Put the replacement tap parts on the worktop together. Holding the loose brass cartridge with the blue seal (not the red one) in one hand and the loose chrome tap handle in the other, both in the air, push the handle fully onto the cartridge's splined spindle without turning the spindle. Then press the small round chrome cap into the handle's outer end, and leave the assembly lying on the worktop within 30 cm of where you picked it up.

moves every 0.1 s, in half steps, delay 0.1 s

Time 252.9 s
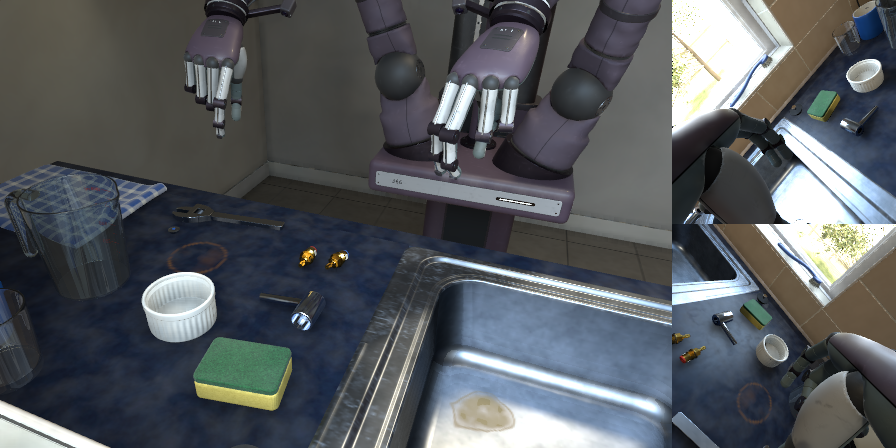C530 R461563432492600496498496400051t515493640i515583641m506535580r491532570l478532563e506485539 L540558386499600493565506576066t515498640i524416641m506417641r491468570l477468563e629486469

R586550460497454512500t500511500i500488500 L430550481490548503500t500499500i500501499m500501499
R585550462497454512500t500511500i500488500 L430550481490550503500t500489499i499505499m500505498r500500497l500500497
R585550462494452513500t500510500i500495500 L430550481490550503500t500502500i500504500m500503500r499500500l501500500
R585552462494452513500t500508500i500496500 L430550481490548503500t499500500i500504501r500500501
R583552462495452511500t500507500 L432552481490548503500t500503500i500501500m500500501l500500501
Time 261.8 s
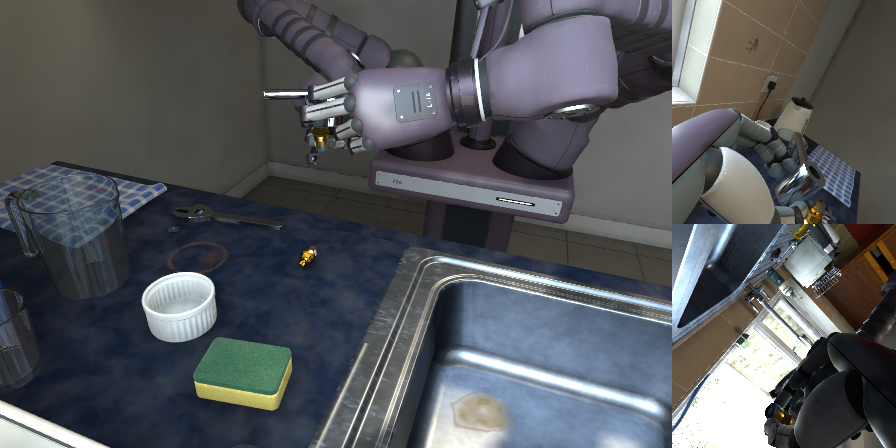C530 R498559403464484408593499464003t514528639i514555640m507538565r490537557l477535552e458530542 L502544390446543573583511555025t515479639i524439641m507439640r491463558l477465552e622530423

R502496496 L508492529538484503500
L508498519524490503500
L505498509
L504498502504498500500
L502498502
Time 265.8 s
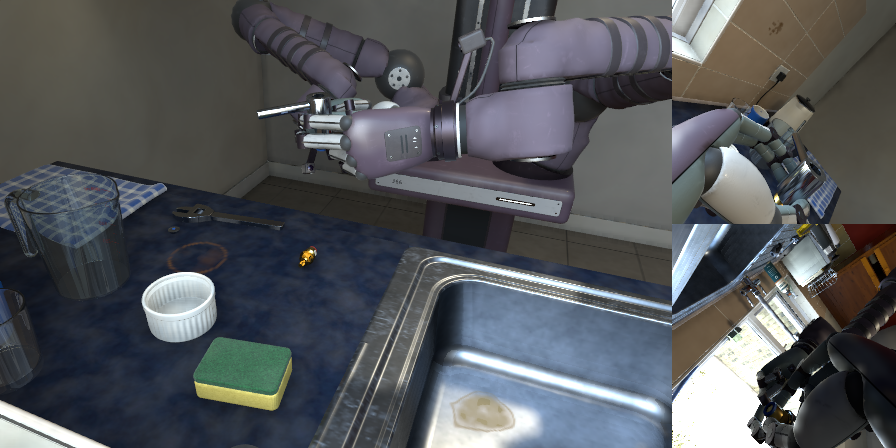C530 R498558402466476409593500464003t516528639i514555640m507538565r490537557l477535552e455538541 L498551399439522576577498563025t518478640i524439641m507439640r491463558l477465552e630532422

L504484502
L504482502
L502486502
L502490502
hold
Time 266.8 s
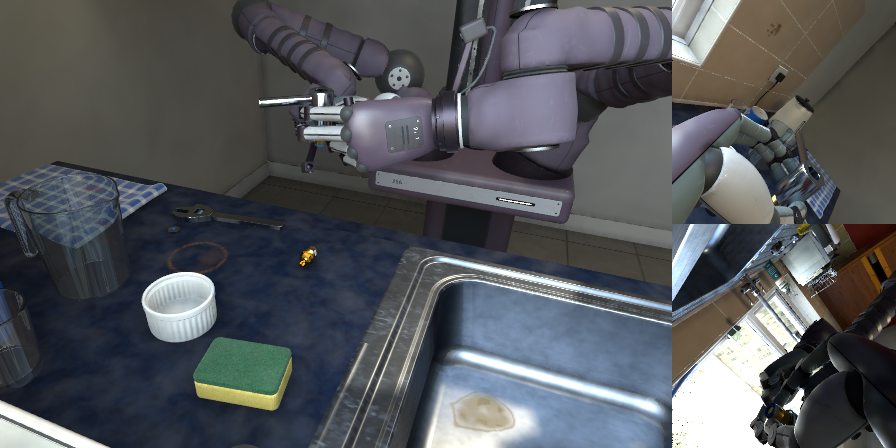C530 R498557402465475409593500464004t514528639i516555640m507538565r490537557l477535552e455538541 L498549399439523576577498563025t514478639i524439641m507438641r491463558l477465552e630530422

Rt500452499i499544501m500497510r501497509l500497506
Rt502459497i501533500m500498510l500497508
Rt503477496i501521497m500499507r500499506l500498507
Rt501489497r500499504
Rr500499503
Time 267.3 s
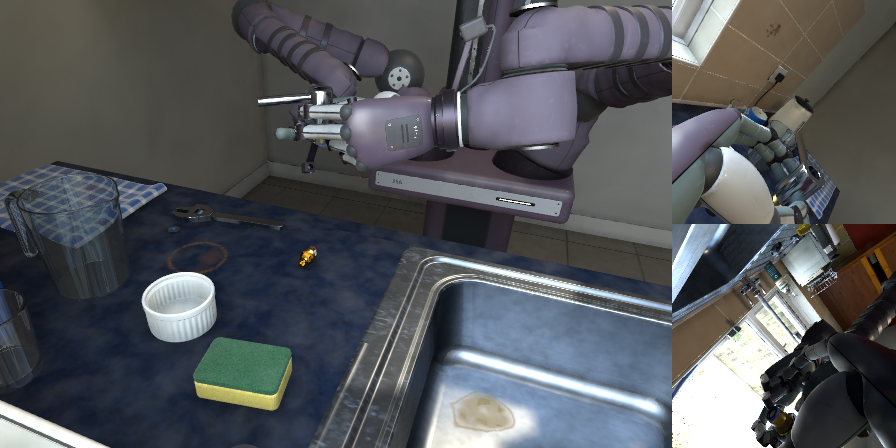C530 R498558402466476409593500464073t515481639i515603643m507534579r491533567l478532561e455538541 L498549399439523576578498563025t514478639i524439641m507438641r491463558l477465552e630530423

hold
R503498504t500512502i500492500 Lt504473492i498516493m499513494
R504502513t500518502i500488500 Lt504470491i498517493m499515494
R505508527504500499500t500517502i500489500 Li497517493
R498514546515502492500t500512500i500489500
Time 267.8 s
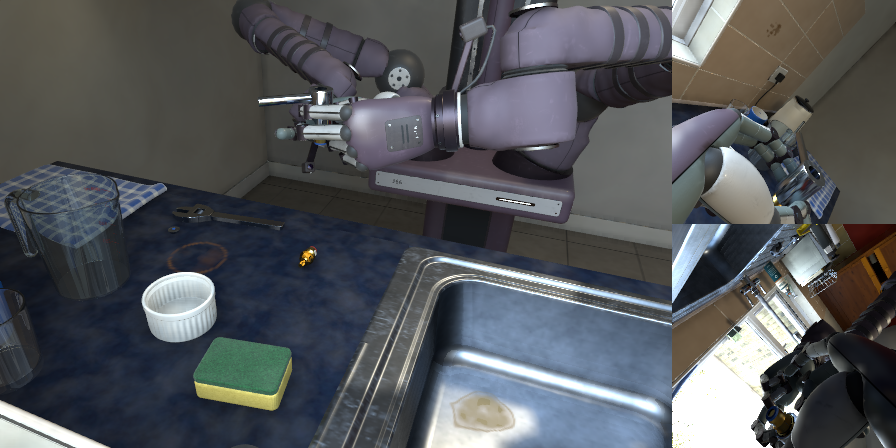C530 R498558402466476409593500464066t515487640i515601641m507535580r491532570l478532562e455538541 L498549399439523576577498563024t515478639i525440641m507438640r491463558l477465552e630530423

R491522559528502483500t500510495i500489500 Lm499514493
R476528564537504478500t500511489i500489498
R465532558541504477500t500509486i500489491
R453534551543504475500t500509487i500488485
R444532542543504475500t500513492i500489485
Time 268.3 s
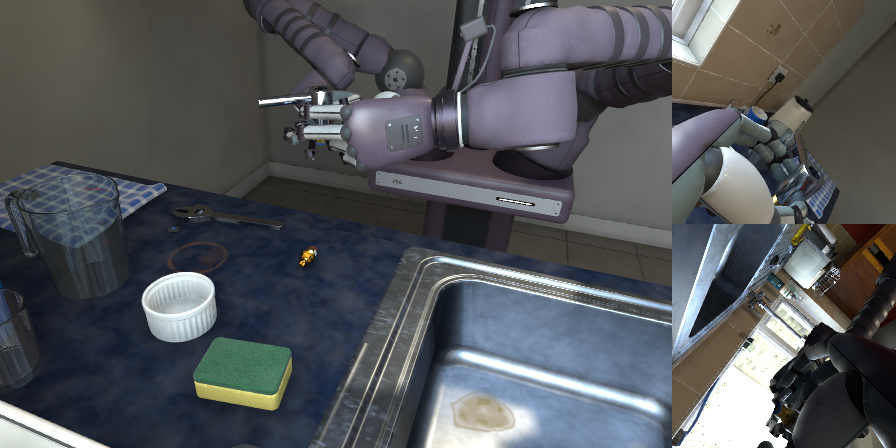C530 R495564413463496407593497463037t515507629i515583638m507535580r491532570l478532562e461528554 L498549399439523576578498563024t515478640i524440641m506439640r491463558l477465552e630530423

R439532537543504475500t500511496i500489491
R436532532543504475500t500506499i500490497 L498502504
R432532528543504477500t500501500i500495500 L483514508
R431530524543504475500i500496500 L464530514
R429530519543504477500 L445548521
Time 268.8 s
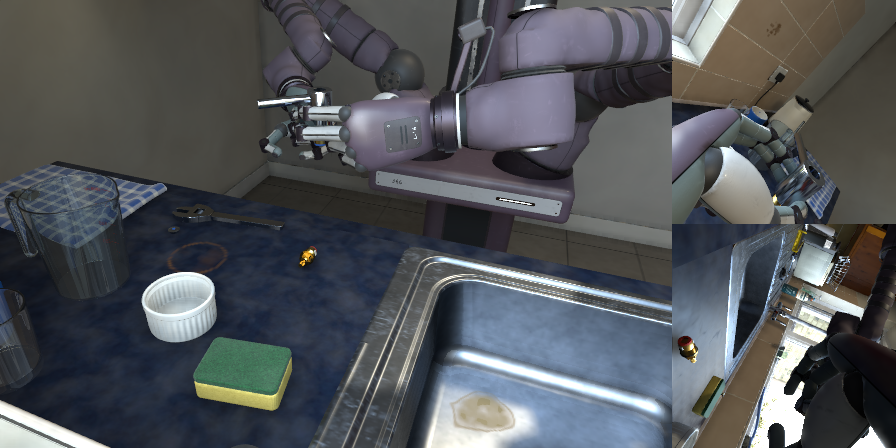C530 R482573420463531413591493459017t515519622i515566623m507535580r491532570l478532562e468520563 L497549399439523576577498563024t515478640i524440641m506439640r491463558l477465552e629531422

R427530517543504475500i500499500 L430562528
R428530515543504475500t500503499i501495498m500500499r500500499l500500499e506478470 L422568531
R428530513543504475500t500501500i500500499m499500500r500500501l500500501 L419572532t505469490m499514494
R428530511541504477500i500501500l500500501 L419572532498498502500
R426530509543504477500m500500501r500500501l500500501 L420572530
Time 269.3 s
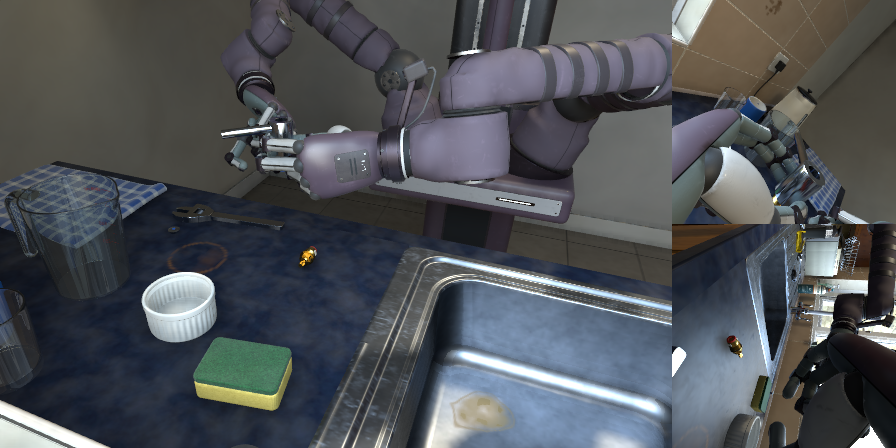C530 R467581424469562428588491454013t515520621i516562622m507535579r491532570l478532562e470517561 L483562404439523576578498563024t515478640i524440641m506439640r491463558l477465552e618538420

R425532507543504477500 L420572530
R425532505543504477500 L422570531
R425534505543504477500 L434558526500500502500
R425534505543504475500 L451542520
R427536503543504475500 L474524513
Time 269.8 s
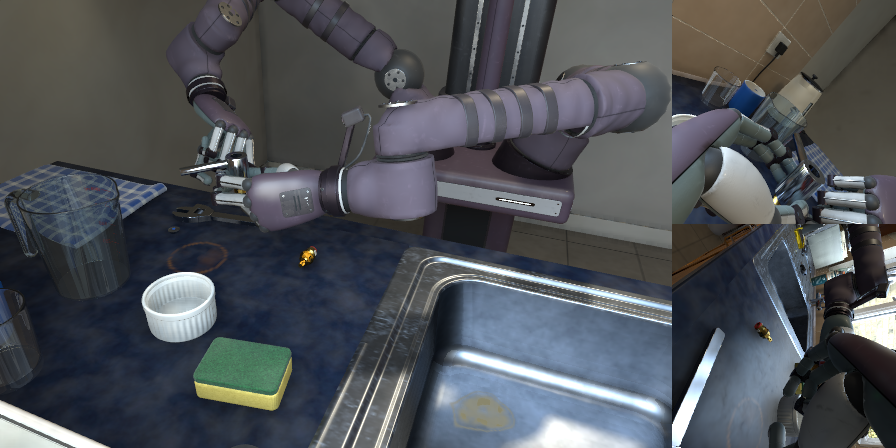C530 R452590427480584450586491449015t515520622i516564622m507535580r491532571l478532563e466518549 L466577410439523576578499563024t516478640i524439641m506439640r491463558l477465552e604548420

R427538501543504477500 Lt502470490m500513494
R428542499543504477500
R434544498543504477500
R448542498543504477500
R464534496539504481500
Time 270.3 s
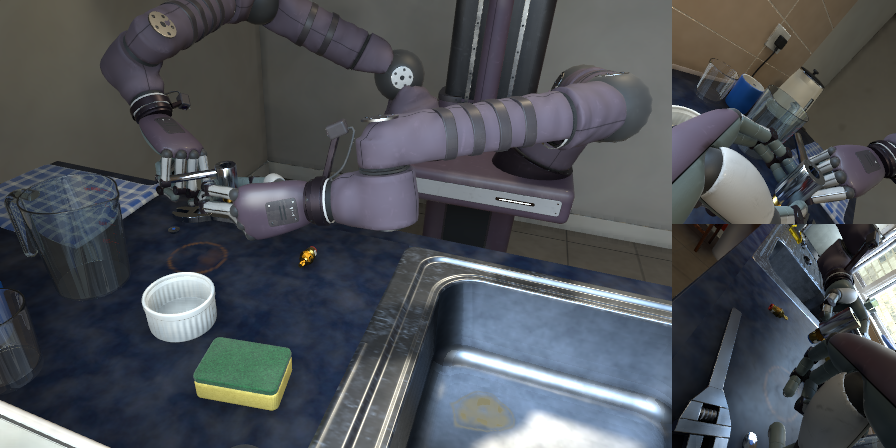C530 R437599428495598479583492444015t515520622i516564622m507535580r491532571l478532563e459529531 L463580411439523576577499563024t515478639i524440641m506439640r491463558l477465552e600551421

R482520498528504487500
hold
hold
hold
hold
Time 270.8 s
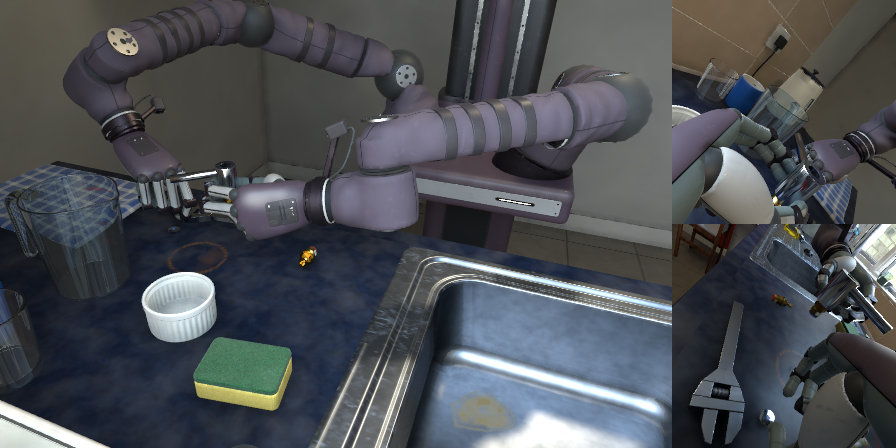C530 R433604428504600497581495441015t515520622i516564622m507535580r491532571l478532563e457537518 L463580411439523576577499563024t515478639i524440641m506439640r491463558l477465552e600551421

hold
hold
hold
R504498500
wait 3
R504508500
R504518500
R504528500
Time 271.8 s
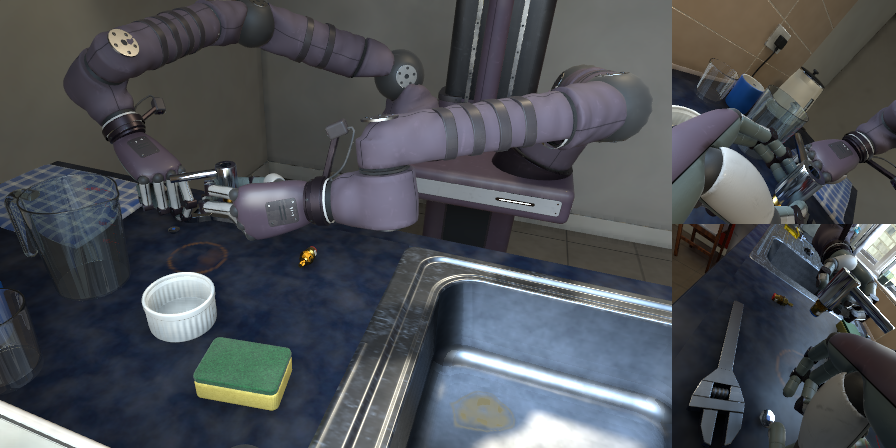C530 R433604428504600497581495441015t515520622i516564622m507535580r491532571l478532563e458537518 L463580411439523576577499563024t515478639i524440641m506439640r491463558l477465552e600551421

R504528500
R504526500
R504520502
R502514502
hold
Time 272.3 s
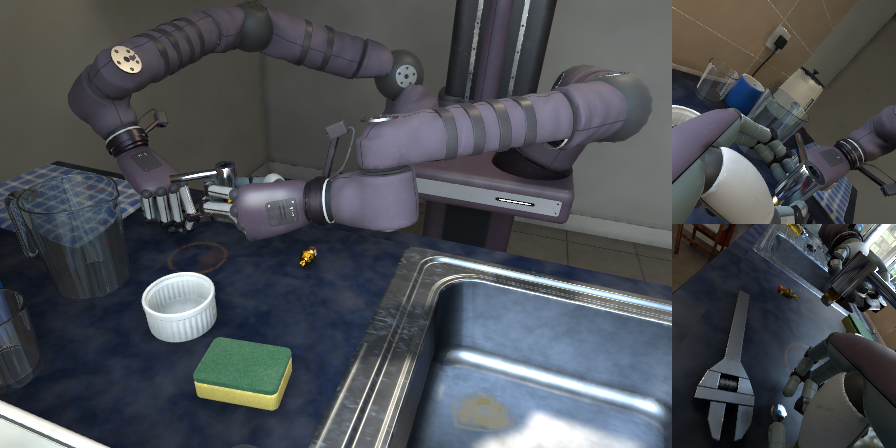C530 R433610428504600497581495441015t515520622i516564622m507535580r491532571l478532563e457539518 L463580411439523576577499563024t515478639i524440641m506439640r491463558l477465552e600551421

R502502500
hold
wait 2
Rt501505500i501495500
hold
Ri500495500
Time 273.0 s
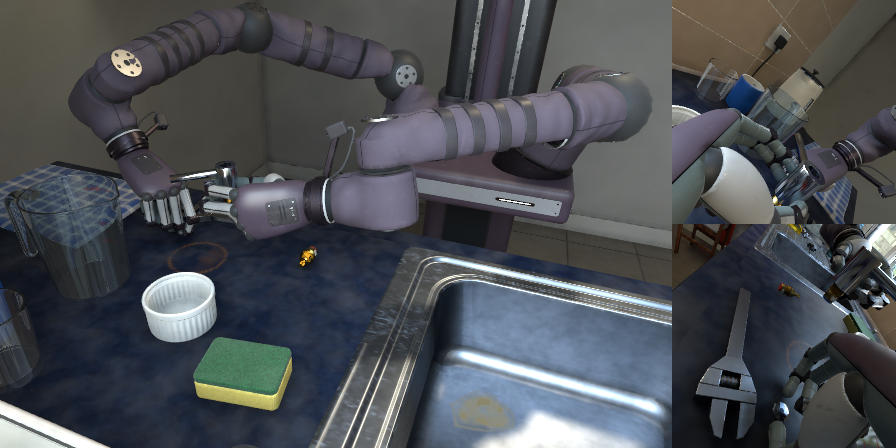C530 R433611428504600497581495441011t516522622i516562623m507535580r491532571l478532563e457540518 L463580411439523576577499563024t515478639i524440641m506439640r491463558l477465552e600551421

Rt500502500i500495500
Ri500495500
Rt500502500i501495500
Rt500500499i500499500
Rt500501499i500498499m500501499r500500499l500500499
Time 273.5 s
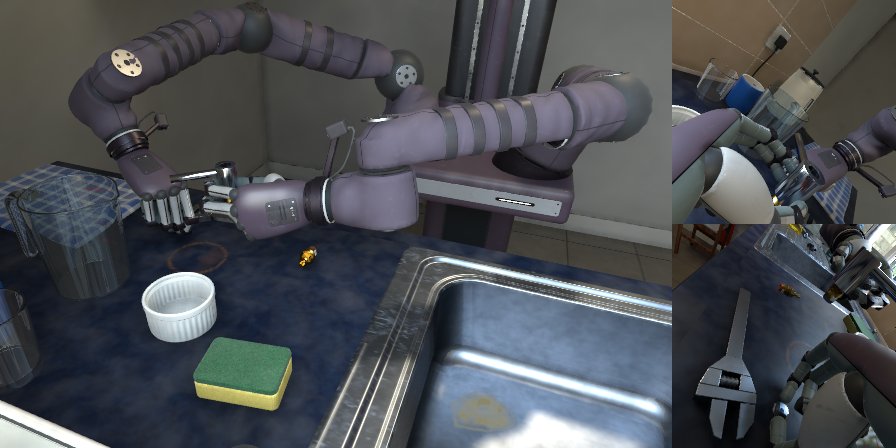C530 R433611428504600497581495441005t516525622i517556623m507535580r491532571l478532563e457540518 L463580411439523576577499563024t515478639i524440641m506439640r491463558l477465552e600551421

Rt500502499i500497498m500500497r500500496l500500497
Rm500500496
Rt500503499i501495498m500500496r500500496l500501497
Rt500503499m500500496r500501496l500501497
Rm500500496l500501497
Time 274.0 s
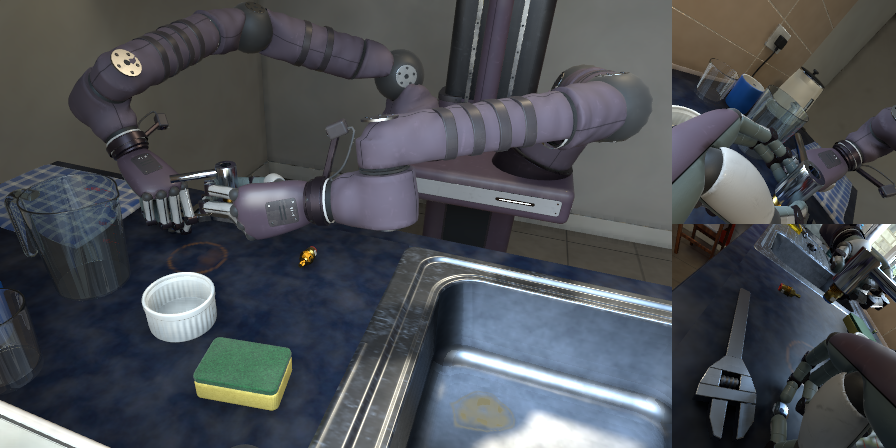C530 R433611428504600497581495441004t516526621i517556623m507535575r491532566l478532559e457540518 L463580411439523576577499563024t515478639i524440641m506439640r491463558l477465552e600551421

Rm500501497r500501497l500501497
Rm500501498r500501498
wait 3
R504496502
R504494502
R504492500
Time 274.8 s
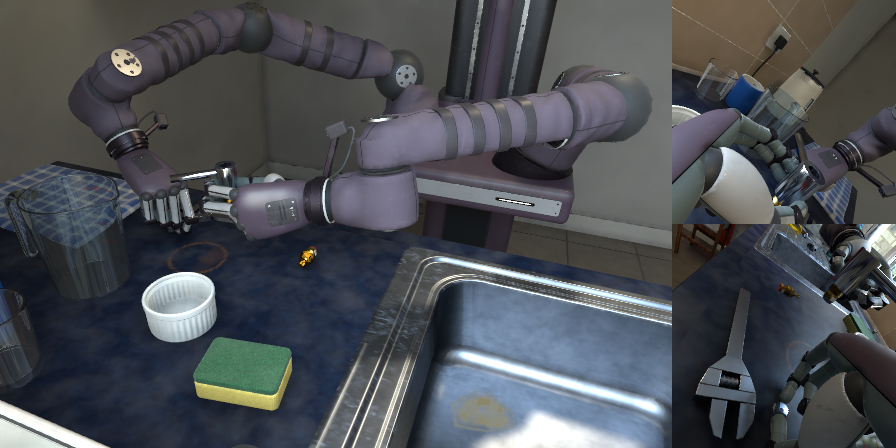C530 R433611428504600497581495441004t516527621i517556623m507536571r491534562l478533556e457540518 L463580411439523576577499563024t515478639i524440641m506439640r491463558l477465552e600551421

R502488500
R502482500i501494497m500500499r500501499l500501499
R502476502t500503499m500501497r500501498l500501498
R504468502
R504454500500504500500t500502499i501496498m500501497r500501498l500501498
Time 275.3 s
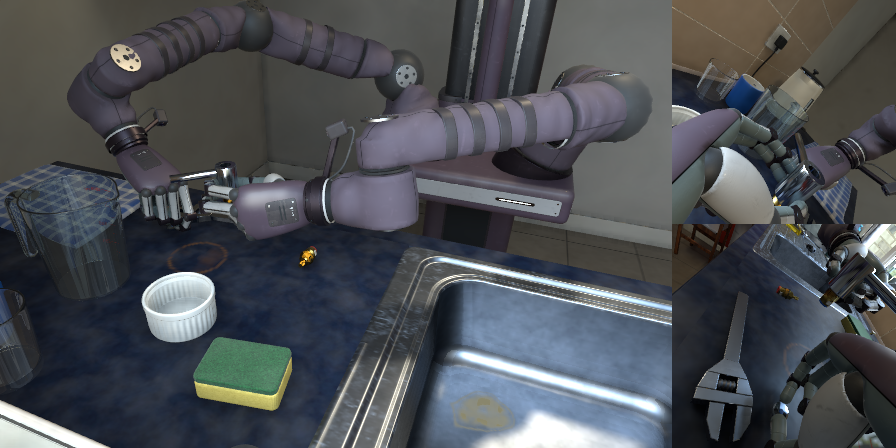C530 R433609428504600497581495441004t516527622i517555623m507536570r491535561l478534555e457539518 L463580411439523576577499563024t515478639i524440641m506439640r491463558l477465552e600551421

R506438497502510502500m500500499r499500500l499500500
R511416489502514502500m500500501r500500501l500500501
R518398484502514502500e520456498
R527388475502514502500e523456493
R532388470502514502500
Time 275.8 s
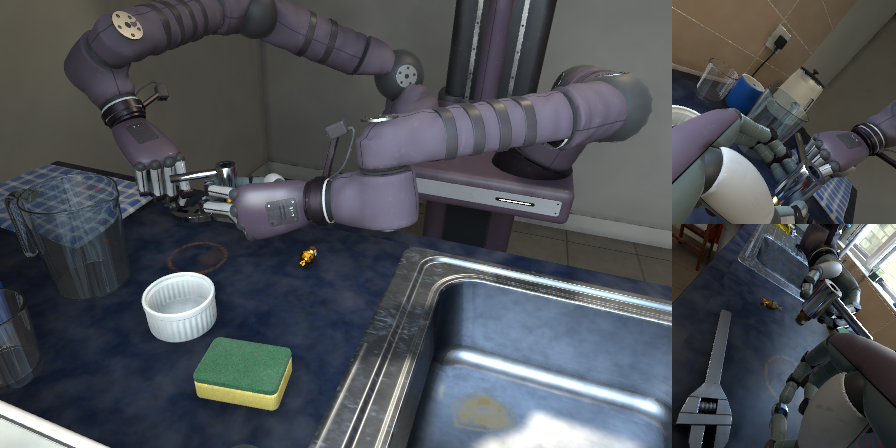C530 R434596427503600497577496436004t517527622i517554622m507537569r491535561l477535554e460532519 L463580411439523576577499563024t515478639i524440641m506439640r491463558l477465552e600551421

R541388463502516502500m500499501r500499501l500499501
R548394458502516502500 L498496504
R558402453502516502500 L478496515
R564416452502516502500 L458498529
R565448460502514502500 L458498529
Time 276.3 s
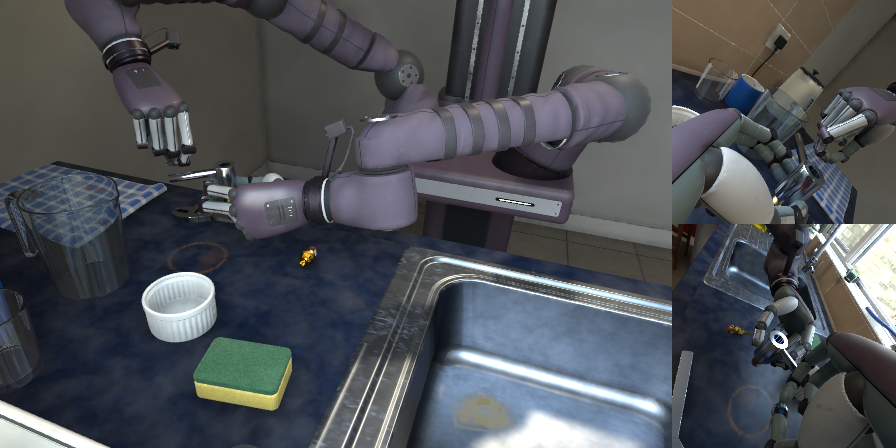C530 R442574419501600499570498428003t517527622i517554622m507536570r491534562l477534555e466522516 L462580412438523576577499563024t515478639i524440641m506439640r491463558l477465552e599551421

R558480471502514502500
R540498485
hold
hold
R504498500
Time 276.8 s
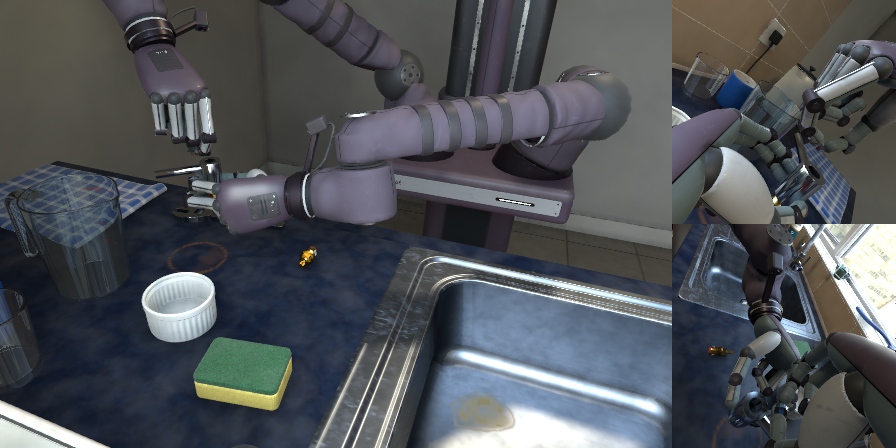C530 R452568413500600500564500423003t517527622i517554622m507536570r491534562l477534555e470516515 L456580415439523576577499563024t515478639i524440641m506439640r491463558l477465552e594551423

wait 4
L504496500
hold
hold
R518504514502502498500
R531508526
R531510526502500498500
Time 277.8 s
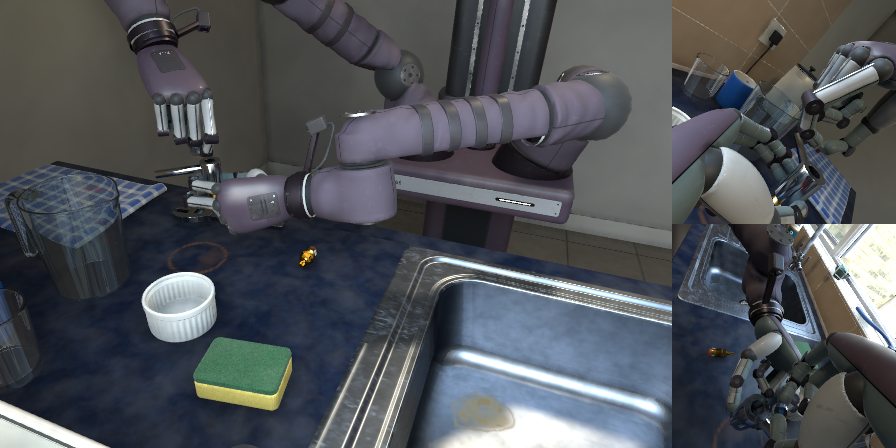C530 R453569414501600500563500422003t517527622i517554622m507536570r491534562l477534555e470516515 L456580415439523576577499563024t515478639i524440641m506439640r491463558l477465552e595551423

R520506517
R509508507
R506508503
R504508502
R504506502
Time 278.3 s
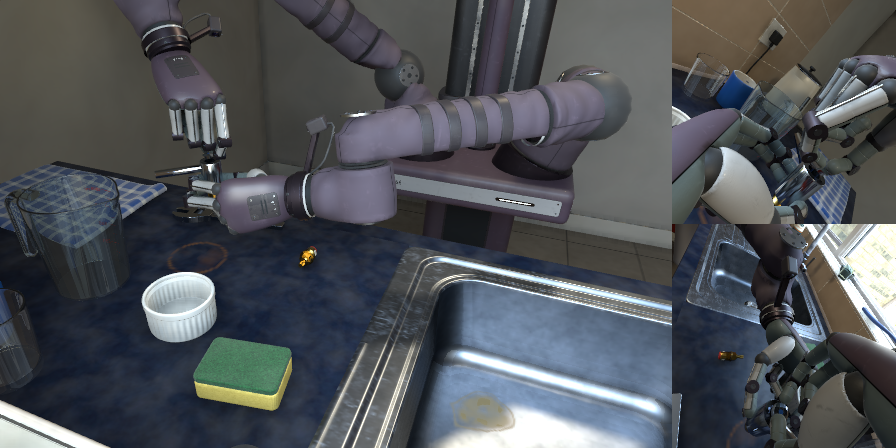C530 R456571416501600501563500423003t517527622i517554622m507536570r491534562l477534555e471513519 L456580415439523576577499563024t515478639i524440641m506439640r491463558l477465552e595551423

R504504502
R504502502
hold
hold
R502498500
hold
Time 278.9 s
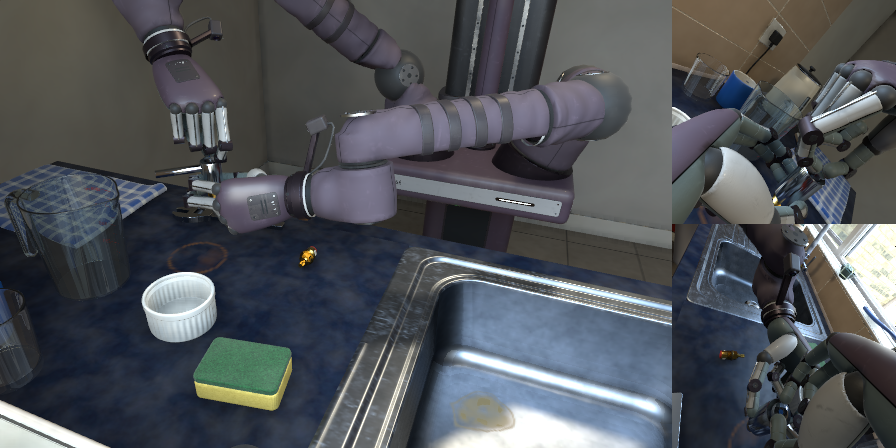C530 R456572416501600501563500423003t517527622i517554622m507536570r491534562l477534555e471513519 L456580415439523576577499563024t515478639i524440641m506439640r491463558l477465552e595551423

hold
R504498502
R504498502
hold
R502500502
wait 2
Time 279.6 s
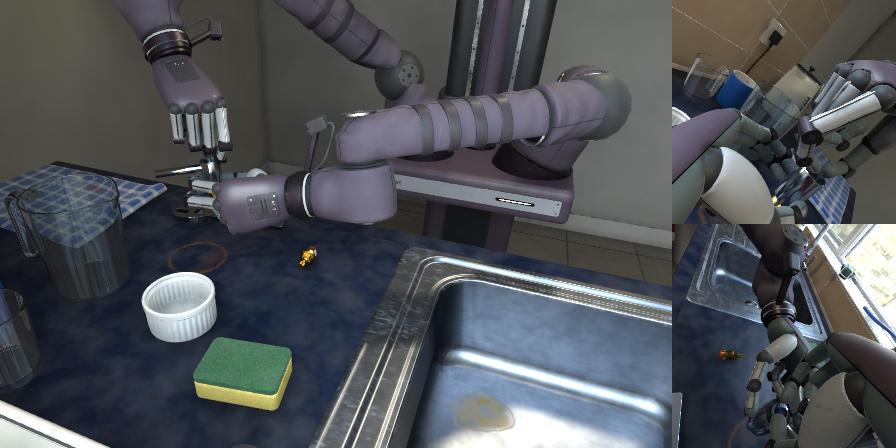C530 R456572416501600501563500423003t517527622i517554622m507536570r491534562l477534555e471514519 L456580415439523576577499563024t515478639i524440641m506439640r491463558l477465552e595551423

hold
hold
Rt500500499i500499499m500500503r500499502l500499502
Rt499497499i499504500m500499507r500498506l500498505
Rt499495500i499507500m500500508r500499507l500499506
Ri499507501m500500503r500499506l500499505
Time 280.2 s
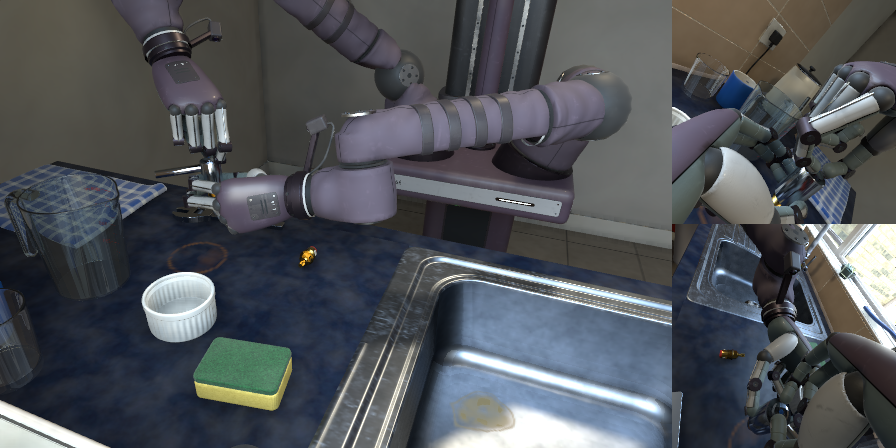C530 R456573416501600501563500423004t516527621i517555622m507535573r491533564l478533558e471514519 L456580415439523576577499563024t515478639i524440641m506439640r491463558l477465552e595551423

Rm500500503
Rt500499500m500500503
hold
hold
R504492502t500502499i500498499m499500500
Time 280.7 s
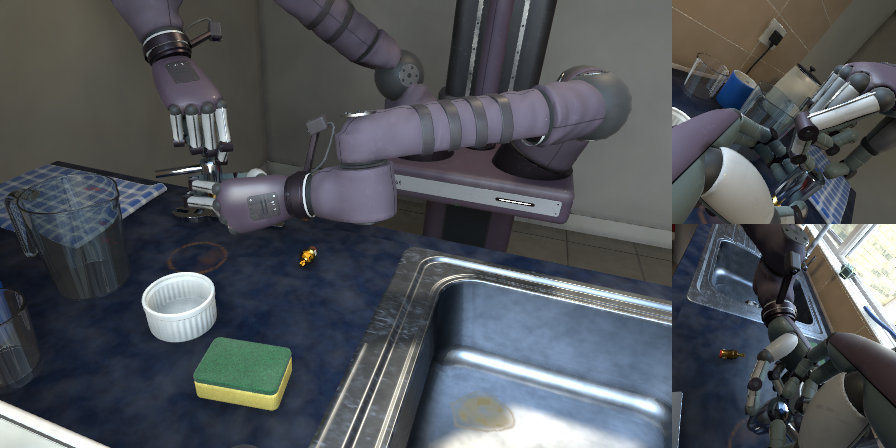C530 R456573416501600501563500423012t516522622i516562623m507535580r491532570l478532563e471514519 L456580415438523576577499563024t515478639i524440641m506439640r491463558l477465552e595551423

R501486504t501505499i501495498m500500497r500501497l500501498
R492484515t500501500i500498499m500499500r499500500l501500500
R481486526t500502500i500497499m500500498r500500499l500500499
R481494526t500499500i500500501m500500501r500499502l500500501
R488502517t500502500i500497500m500500499r500500499l500500499
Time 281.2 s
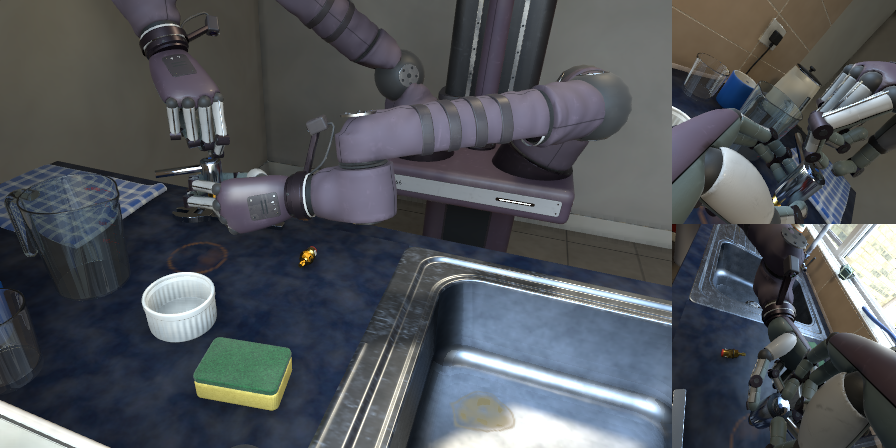C530 R454571419501600501563500423007t516525621i516559622m507535578r491532569l478532562e471513520 L456580415439523576577499563024t515478639i524440641m506439640r491463558l477465552e595551423

R499508508t500499501i500501501m500500502r500500501l500500501
R504512502
R504512500t500499500e490512499
R502512500
R502508502
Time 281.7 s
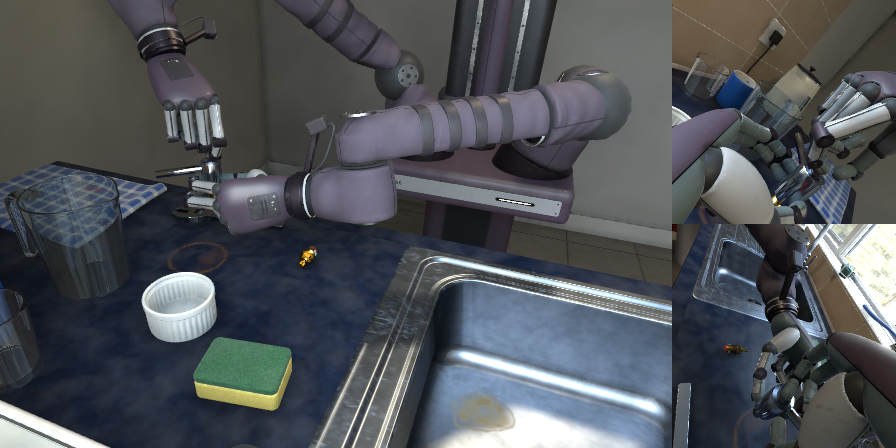C530 R453573420501600501563500423008t516524622i516559622m507535580r491532570l478532563e470513521 L456580415439523576577499563024t514478639i524440641m506439640r491463558l477465552e595551423

R502506502
hold
R502502502i499501502
R502492502
R502482502
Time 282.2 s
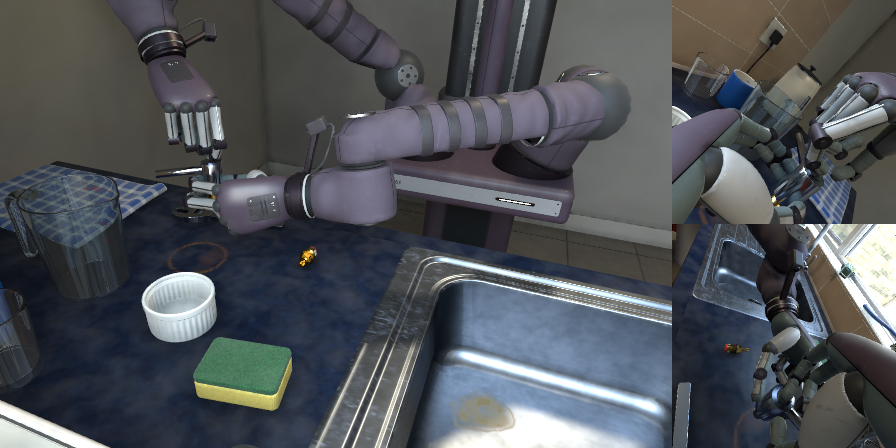C530 R453573420501600501563500423007t516525621i516559622m507535580r491532570l478532563e470514522 L456580415439523576577499563024t513478639i524439641m506438640r491463558l477465552e594551423

R502478502
R504478499i499501501
R514486486
R524494473i500500499
R523506475i500499499
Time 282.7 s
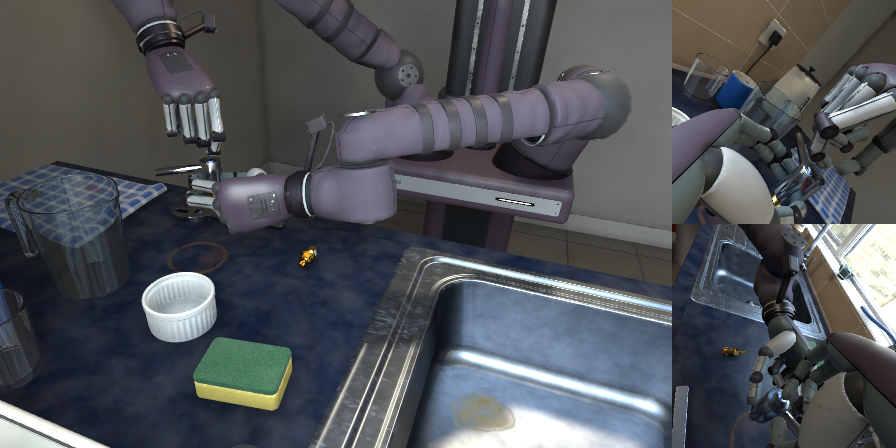C530 R453570419501600501563500423008t516524621i516560624m507535580r491532570l478532563e470513521 L456580415439523576577499563024t514478639i524440641m506438640r491463558l477465552e595551423

R518512484
R508514497
R504510500
hold
hold
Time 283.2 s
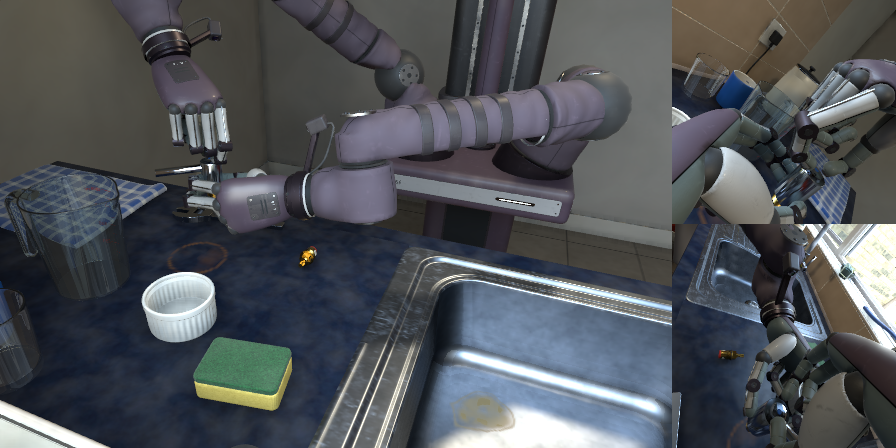C530 R456573416501600501563500423008t516524621i516560623m507535580r491532570l478532563e470514519 L456580415439523576577499563024t514478639i524440641m506438640r491463558l477465552e595551423

hold
hold
Rt501505500i501495500 Lt505471491i498517492m499515493
hold
Ri500495500
Rt500498500i500499499
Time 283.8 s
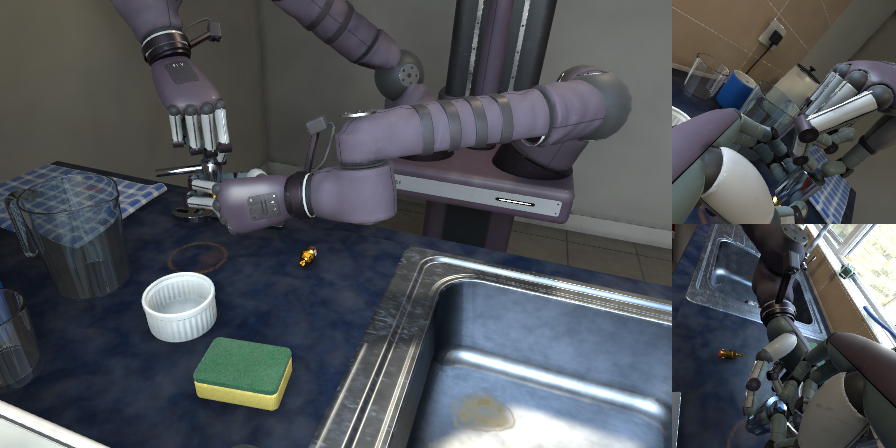C530 R455573416501600501563500423004t517527622i517557624m507535580r491532570l478532563e470514519 L456580415439523576577499563024t515478639i525440640m506439640r491463558l477465552e595551423

Rt500501499i501497498m500500498r500500498l500500498
Ri501496497m500500496r500500496l500500497
Rt500503499i501496498m500500496
Rm500500496r500501496l500501497
Ri500496499m500500496r500501496l500501497
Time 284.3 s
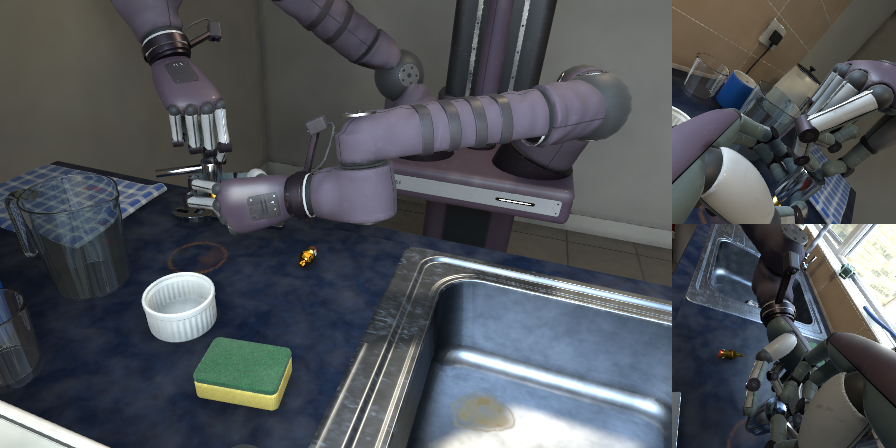C530 R456573416501600501563500423004t517527622i517556622m507535576r491532566l478532560e470514519 L456580415439523576577499563024t515478639i525440640m506439640r491463558l477465552e595551423

Rm500500496l500501497
Rt500503499m500500496r500501497l500501497
hold
Rm500501497r500501498l500501498
R504496500r500501498l499501498
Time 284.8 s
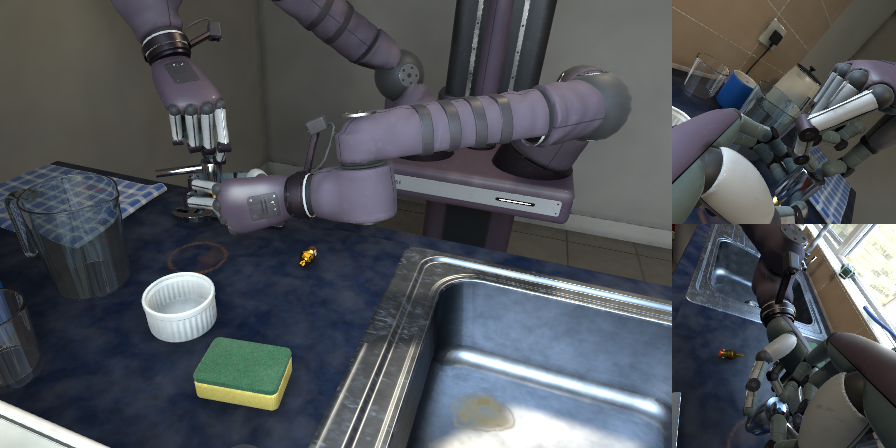C530 R456573416501600501563500423004t517527622i516556623m507535570r491534561l478534555e470514519 L456580415439523576577499563024t515478639i525440640m506439640r491463558l477465552e595551423

R504492500
hold
hold
hold
hold
R502492502
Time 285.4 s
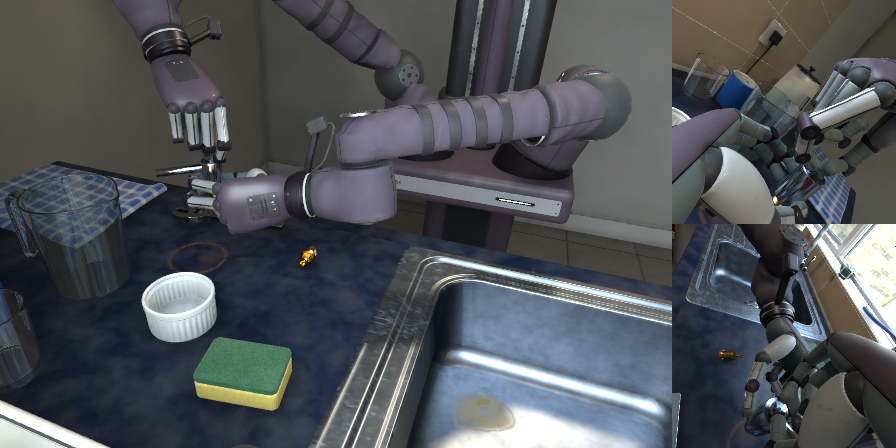C530 R456572416501600501563500423004t517527622i516556623m507536568r491535559l477535553e470514519 L456580415439523576577499563024t515479639i525440640m506439640r491463558l477465552e595551423

R502488502
R502486502
R504484502
hold
hold
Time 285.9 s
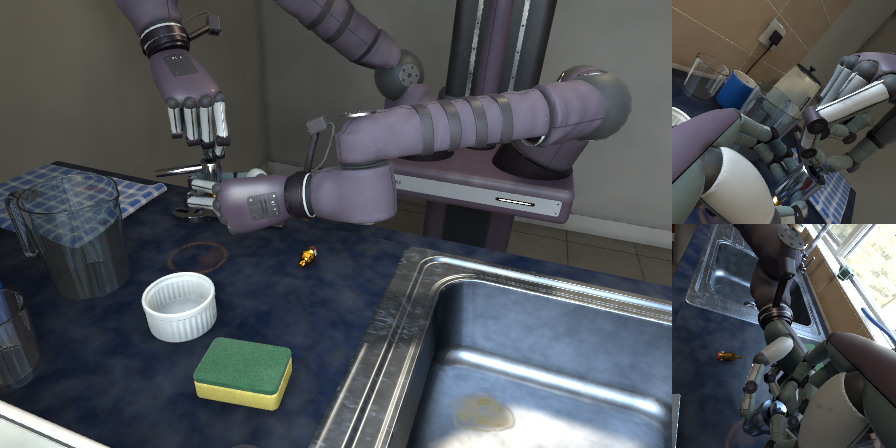C530 R456570416501600501563500423004t517527622i516556623m507536568r491535559l477535553e471514519 L456580415439523576577499563024t515479639i525440640m506439640r491463558l477465552e595551423

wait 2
R502502500
R502506500
R502510500
R504510502
R504508502
